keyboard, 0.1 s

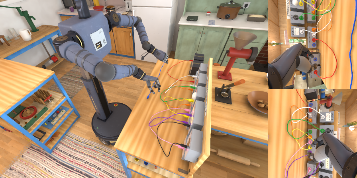R 108 691 666, 30 72 -63, 93 -9 35, 11, tips 15 28 124, 15 66 126, 7 43 74, -10 40 66, -21 39 60. L 232 690 1024, 66 70 27, -46 8 89, 12, tips 15 -28 124, 15 -66 125, 6 -43 74, -10 -40 66, -22 -39 59. Base. Camera 1691, -5 70 71, 100 7 0

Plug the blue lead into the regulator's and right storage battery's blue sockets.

R> a4 f2 w7 i1 e3 L> d5 f2 w21 q3 j1 x1
